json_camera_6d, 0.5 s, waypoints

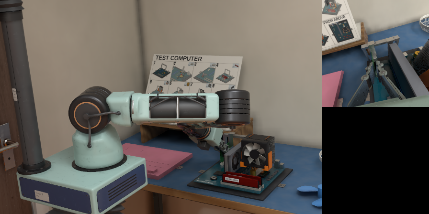R 227 155 1879, 48 41 78, 83 8 -56, 7. Base. Camera 726, -8 -96 -27
{"arm": {"position": [0.227, 0.155, 1.879], "rotation": [0.290, -0.909, 0.299, 0.828, 0.081, -0.555], "gripper": 0.007}, "base": [0.000, 0.000, 0.000]}

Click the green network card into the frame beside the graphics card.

{"arm": {"position": [0.228, 0.161, 1.879], "rotation": [0.297, -0.906, 0.303, 0.827, 0.086, -0.555], "gripper": 0.000}, "base": [0.000, 0.000, 0.000]}
